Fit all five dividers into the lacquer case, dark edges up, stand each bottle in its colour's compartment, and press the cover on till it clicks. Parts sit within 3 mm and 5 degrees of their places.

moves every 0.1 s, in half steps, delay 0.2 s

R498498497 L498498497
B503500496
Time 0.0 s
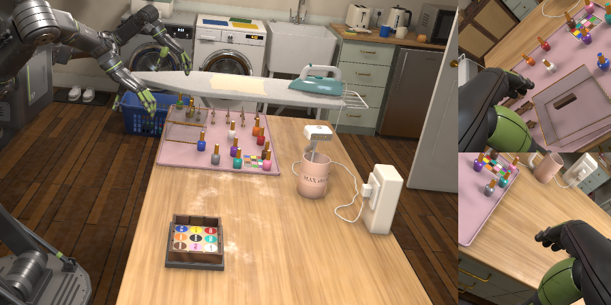C524 R436635620499600500600501497096t515488623i521606624m504606625r487607622l472604602e389561551 L456629722499600500400499503096t515512623i521394624m504394625r487393622l472396602e382622762

B510498486
L502498499 B519496471
B528494458
B535493446
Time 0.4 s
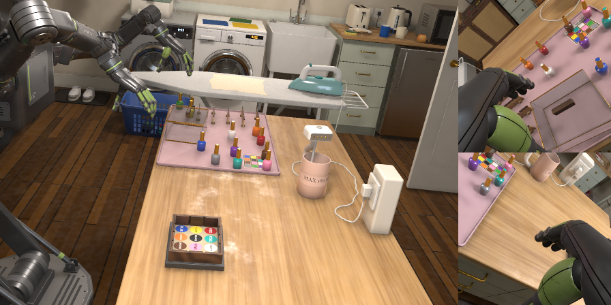C524 R439634613500600500600500491096t515488623i521606624m504606625r487607622l472604602e389561548 L466629713500600500400500509096t515512623i521394624m504394625r487393622l472396602e392622759

B541491438
R502500499 L501498497 B545490432
B547489429
B547489428
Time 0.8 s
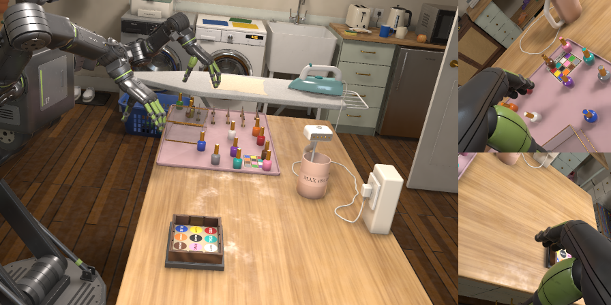C524 R450635590499600500597501474096t515488623i521606624m504606625r487607622l472604602e389561534 L493629685499600500403499525096t515512623i521394624m504394625r487393622l472396602e431622741

B545490431
B541491437
B535492446
R492496503 B528494457
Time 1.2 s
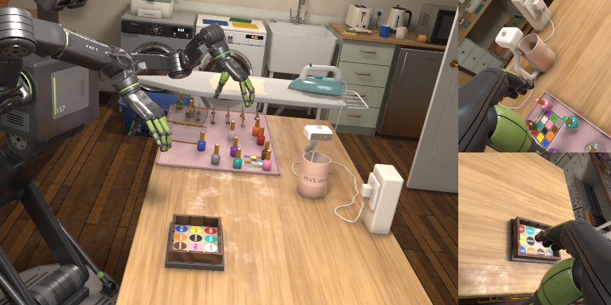C524 R457635557499600500588501453096t515488623i521606624m504606625r487607622l472604602e385561518 L521629639499600501412499547096t515512623i521394624m504394625r487393622l472396602e469622712

B520496470
B511498484
hold
hold
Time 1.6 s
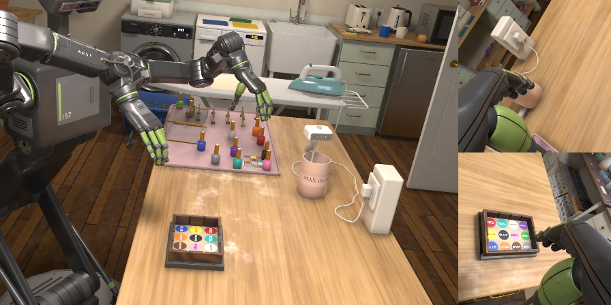C524 R458635546499600501584501446096t515488623i521606624m504606625r487607622l472604602e381560511 L527629623499600501416499554096t515512623i521394624m504394625r487393622l472396602e484622696

hold
hold
hold
hold
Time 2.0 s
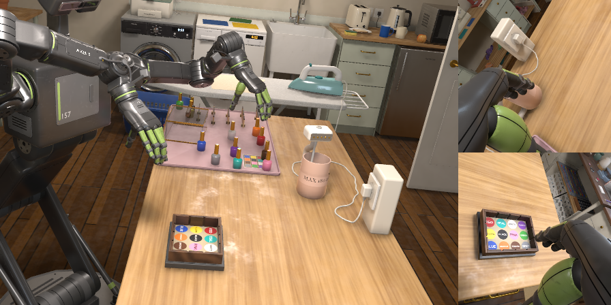C524 R457635547499600500584501446096t515488623i521606624m504606625r487607622l472604602e382561512 L527629624499600500416499554096t515512623i521394624m504394625r487393622l472396602e484622696

hold
hold
hold
hold
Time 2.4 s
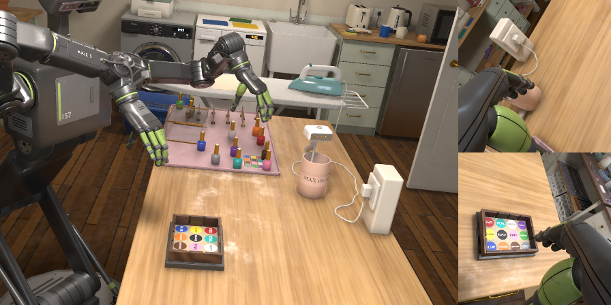C524 R457635547499600500584501446096t515488623i521606624m504606625r487607622l472604602e382561511 L527629624499600501416499554096t515512623i521394624m504394625r487393622l472396602e484622696

hold
Li501500500r500508501l500501501
Li502500500m501500500r500538496l502520507
Lm502500500r502563471l505552499
Li502500500r502555450l507563472
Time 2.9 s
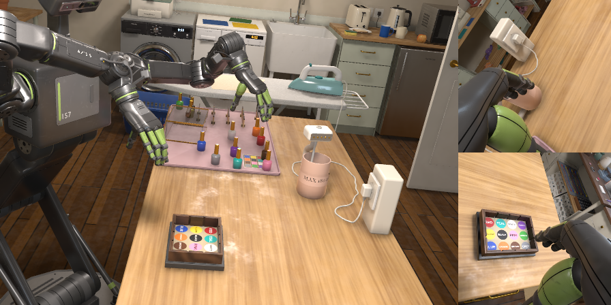C524 R458635546499600500584501446096t515488623i521606624m504606625r487607622l472604602e382561511 L527629623499600501416499554096t515512623i522395624m504394625r487405623l472400604e484622696

Lr502529451l505544452
Lr501506471l502515459
Ll500500480
Lr501499497
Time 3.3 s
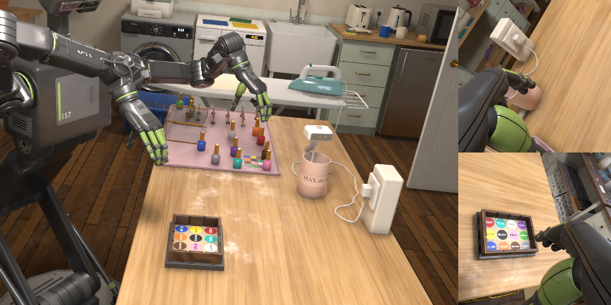C524 R457635547499600500584501446096t515488623i521606624m504606625r487607622l472604602e382561511 L527629624499600501416499554096t515512623i524395624m506394625r489460570l478462565e484622696

R493498493 L496498505t500489501i500515501m500512500r500500498l501500498
R483498485500498500500 L493500519500498500500t500488501
R468498469 L490506540500496500500t500487501i500513500m500512500
R451500446500496500500 L485514565499492498500t500488500i500510500m500512500
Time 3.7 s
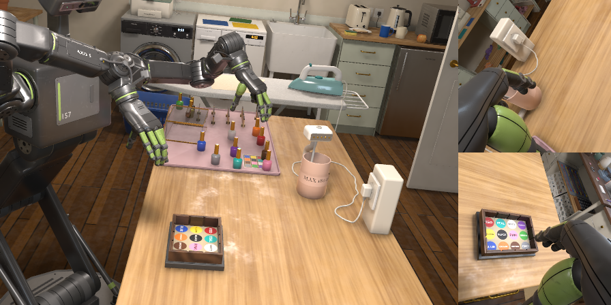C524 R456635545499600500585501447096t515488623i521606624m504606625r487607622l472604602e380561510 L527629625499600500415499553084t515504624i524407626m506403625r490460566l479461560e483622698

R437500431499494498500e411532451 L481518584499490498500t500487500i500512500m500512500
R428500422499492498500e393542453 L478520595499490498500t500488500i500512500m500512500
R426502419500492500500e388568449 L478520602499488498500t500489500i500511500m500512500
R426504419500492500500e387590451 L479522604499488498500t500489500i500512500m500512500
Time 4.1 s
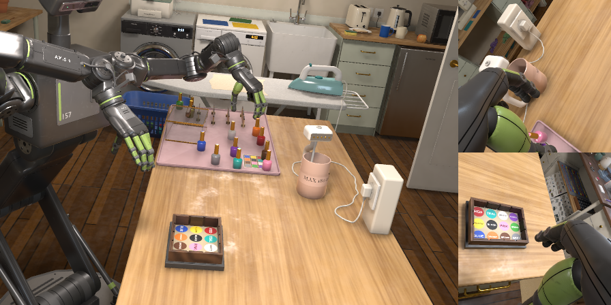C524 R446635533500600500586500449096t515488623i521606624m504606625r487607622l472604602e361568500 L524633640500600500412500548060t515491624i524418626m506415625r490460566l479461560e469616716

R426508419500494500500e391602464 L481522603499488498500t500490500i500512500m500512500
R427508416499494503500e393608479 L481522603499488498500t500491500i500506500m500511500e390436540
R431508419499492503500e404602495 L481522603499488498500t500492500i500504500m500505500
R436508427498494501500e414590508 L482524605499488498500t500497500m501504500
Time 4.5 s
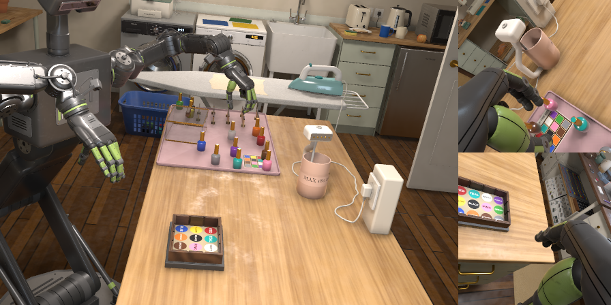C524 R430636516501600500589500454096t515488623i521606624m504606625r487607622l472604602e336590492 L520638663502600500408502540033t515479624i524432626m506429625r490460566l479461560e443599730

R449506443498496501500e437566512 L484524604500488500500t500496500
R465504461500496500500 L484524604502486499500t500496499i500503499m500504499
R483502478 L484524604501486497500t500498500i500500499m500501500
L484524604499488498500i500499500m500499500
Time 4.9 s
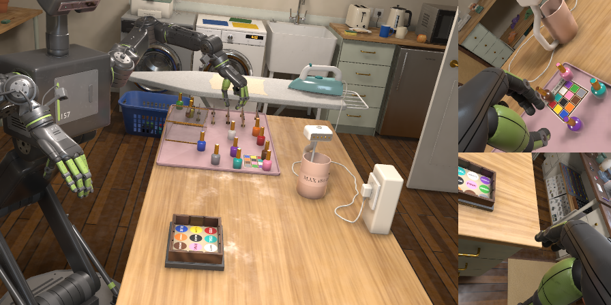C524 R417638501500600500591500458096t515488623i521606624m504606625r487607622l472604602e321606494 L515644686503600499405503531024t515473625i524435626m507435626r490460566l479461560e424593733

L485524602500488500500i500499500
L485524602502488499500m500499500
L484524604501488497500
L483522602499488498500
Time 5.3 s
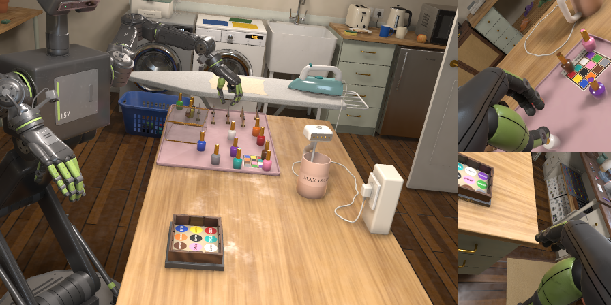C524 R416638499501600500591499459096t515488623i521606624m504606625r487607622l472604602e320608494 L512649709504600499403504522022t515472624i524435625m507434625r490460566l479461560e412595734

L483522602500488500500
L484522601502488499500
L485524602501488497500
L484524601501488497500
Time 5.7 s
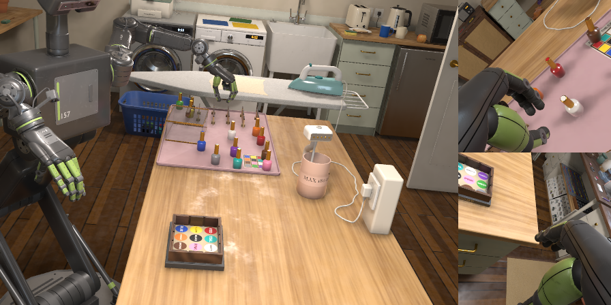C524 R416638499501600500591499459096t515488623i521606624m504606625r487607622l472604602e321607494 L507655732506600499401506513022t515472625i524435625m506434625r490460566l479461560e406600734

L484524601502488499500
L484528601502488499500
L485536591502490499500
L488546574502490499500
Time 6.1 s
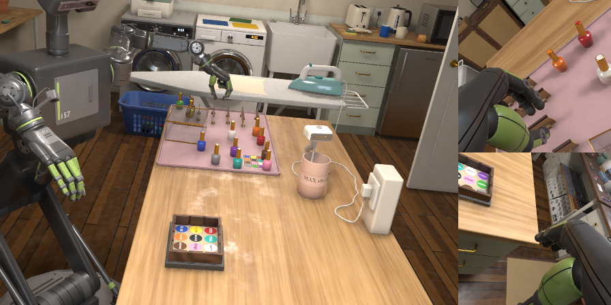C524 R416638500501600500591499459096t515488623i521606624m504606625r487607622l472604602e321607494 L503661758508600499400508503022t515472625i524435625m506434625r490460566l479461560e406608735

L495546551
L499536524
L499522506500498500500
L499508498
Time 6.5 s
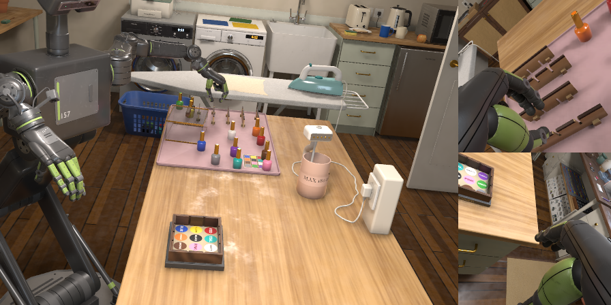C524 R416638500501600500591499459096t515488623i521606624m504606625r487607622l472604602e321607494 L501670770508600500400508499022t515472625i524435625m506434625r490460566l479461560e409616736

hold
hold
hold
hold
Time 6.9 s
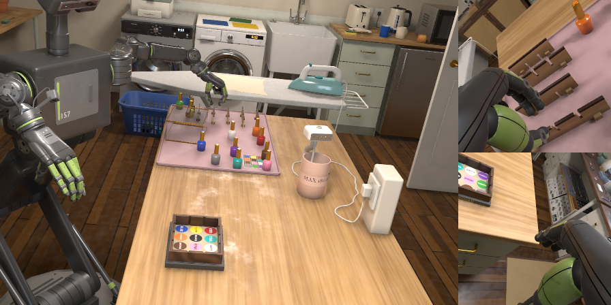C524 R416638500501600500591499459096t515488623i521606624m504606625r487607622l472604602e321607494 L501673771508600500400508498022t515472625i524435625m506434625r490460566l479461560e409617736

L502498496
R501500494 L504496495
R503500493
hold
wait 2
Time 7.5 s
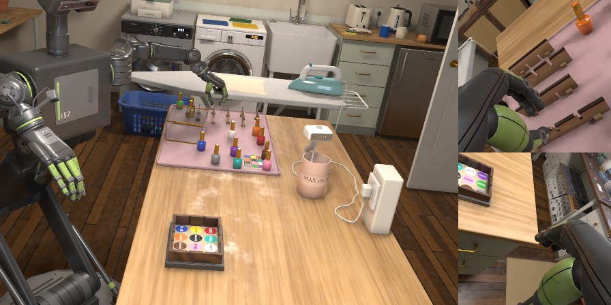C524 R416638499501600500591500459096t515488623i521606624m504606625r487607622l472604602e321607494 L501672770508600500400508498022t515472625i524435625m506434625r490460566l479461560e409616736

L498506497
L497516495503502501500
L497526495
L498532494t500497500i500502501m500503500
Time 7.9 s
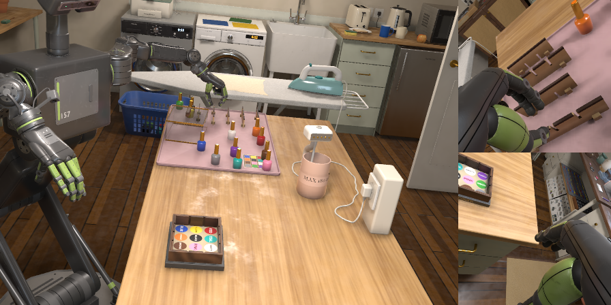C524 R416638499501600500591500459096t515488623i521606624m504606625r487607622l472604602e321607494 L500674770508600500400508499022t515472625i524435625m506434625r490460566l479461560e408617736

R501500497 L500530496t500495499i500501500m500502499
L501522497t500498500i500502500m500502500
hold
L501500497
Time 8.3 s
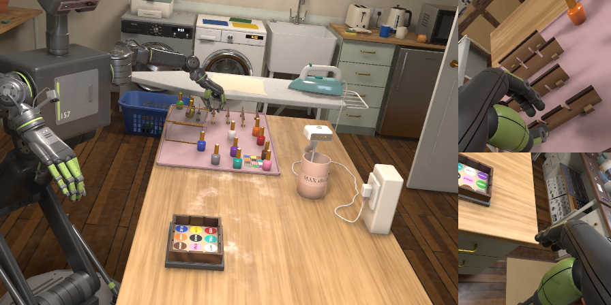C524 R416638499501600500591499459096t515488623i521606624m504606625r487607622l472604602e321607494 L500681770508600500400508499017t515468624i524436625m506437625r490460566l479461560e409620736

L501498497
Lt500495500i500504500m500505500
hold
Lt500495500i500504500m500505500
Lt500495500i500505500m500505500
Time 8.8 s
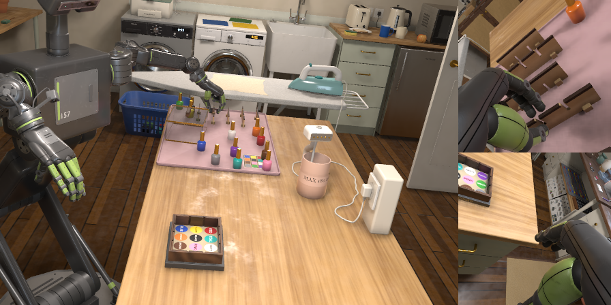C524 R416638499501600500591499459096t515488623i521606624m504606625r487607622l472604602e321607494 L500681770508600501400508499010t515465624i524440625m506441625r490460566l479461560e409621736

Lt500495500m500505500
Lt500495500i500505500m500505500
Lt500498500i500505500m500505500
Lt500500499i500505500m500500499
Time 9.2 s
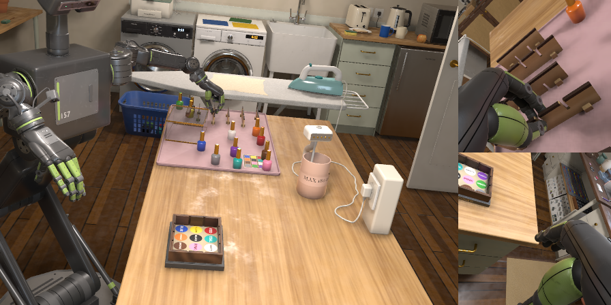C524 R416638499501600500591499459096t515488623i521606624m504606625r487607622l472604602e321607494 L500681770508600501400508499002t515462625i524444625m507445626r490460566l479461560e409621736

Lt500494498i499501499m500502498
Lt501488497i499501499m499503498r500499498l500499498
Lt501484495i498503498m499506498r500500497l501500497
Li499505498l501500497
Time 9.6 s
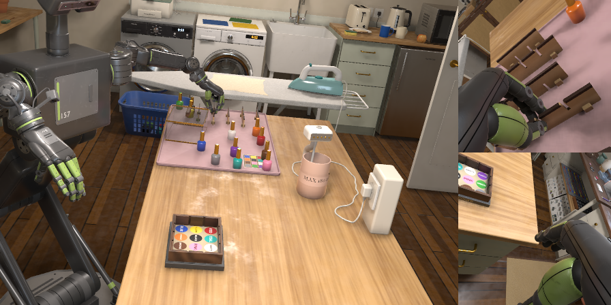C524 R416638499501600500591499459096t515488623i521606624m504606625r487607622l472604602e321607494 L500681770508600501400508499001t515461625i524446626m507446625r490460565l479461559e409621736

L502494499t501488496m500507497r500500497l501500497
L502490499r500500497
L502482496l500500498
L501474497r500500497l500500498
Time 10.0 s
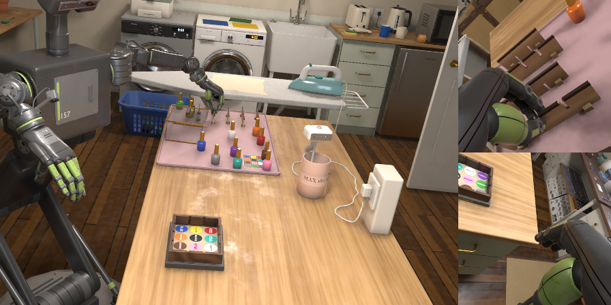C524 R416638499501600500591500459096t515488623i521606624m504606625r487607622l472604602e321607494 L500680770508600501400508499000t515460625i524446625m507446626r490460561l479461555e409620736

L501472497
L501474497i499505498m499506497r500499497l500499498
L501480497
hold
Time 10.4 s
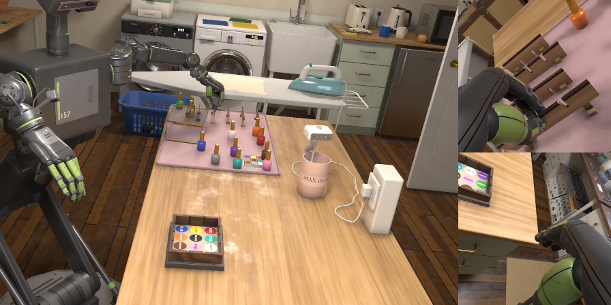C524 R416638499501600500591500459096t515488623i521606624m504606625r487607622l472604602e321607494 L500675770508600501400508499000t515459624i524446625m507447625r490460558l478460553e408618736

Lr500499499l500499498
hold
hold
L501484494t500488496r500499499l500499500
L502470489
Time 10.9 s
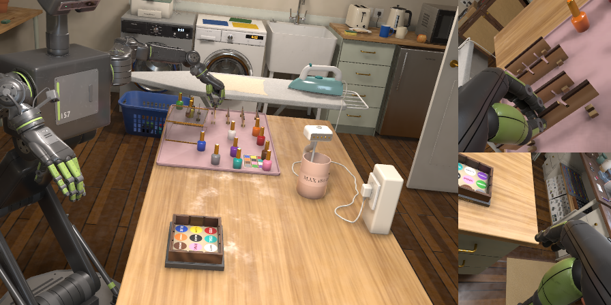C524 R416638499501600500591499459096t515488623i521606624m504606625r487607622l472604602e321607494 L500675770508600501400508499000t516460625i524446625m506447625r490459557l478459551e408617736

L506462465
L511460436t500491497i499504499m499505498r499499499
L516468414
L520480399t500489496m500506497
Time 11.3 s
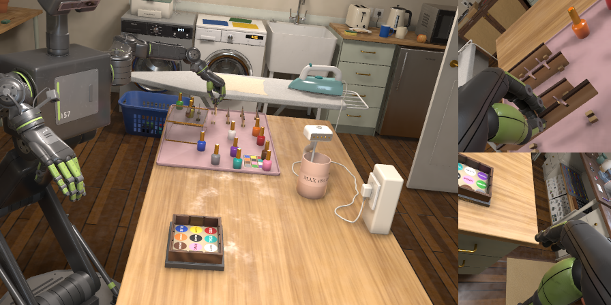C524 R416638499501600500591499459096t515488623i521606624m504606625r487607622l472604602e321607494 L502667762508600501400508499000t515459625i524446625m506447625r490458556l478458551e405611735

L520492394i498505498
L520498392
L519498393501500502500
L519498393
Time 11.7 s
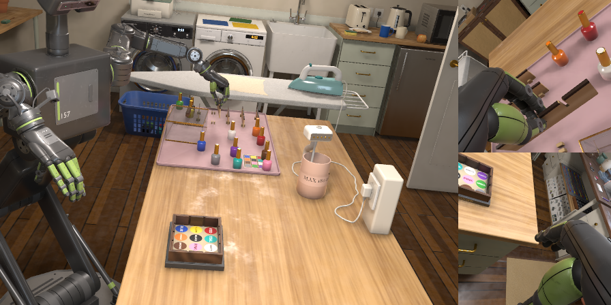C524 R416638499500600500591500459096t515488623i521606624m504606625r487607622l472604602e321607494 L506665740508600502400508499000t515460625i523446625m507447625r489457556l478458551e406600734

L517500394
L516500392e533494500
L515498395498500501500e532516505
L515498395e542524506
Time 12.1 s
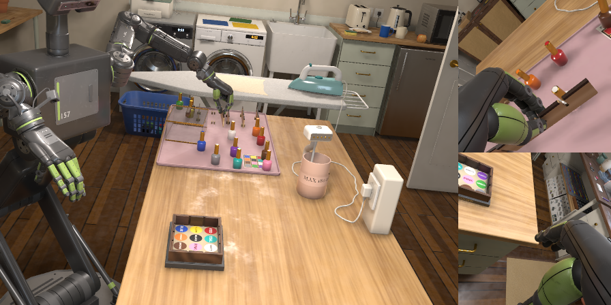C524 R416638499501600500591500459096t515488623i521606624m504606625r487607622l472604602e321607494 L510665717507600502400507499000t515461625i523446625m507447626r489457556l478458551e413592733

L515498395e553526504
L513498394500500500500e560528501
L511498393501502502500e572532497
L510498394
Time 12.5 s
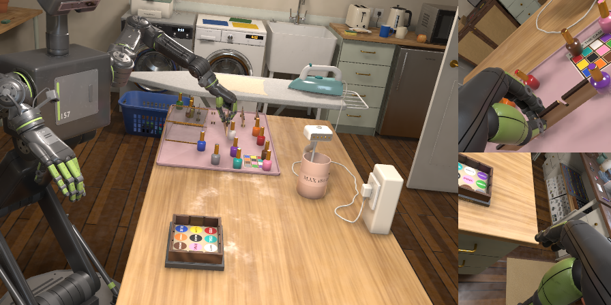C524 R416638499501600500591499459096t515488623i521606624m504606625r487607622l472604602e321607494 L513665696507600502400507499000t515461625i523446625m507447626r489457556l478458551e424598734

L508500395
L508498395
L505498394503500501500
L504500392
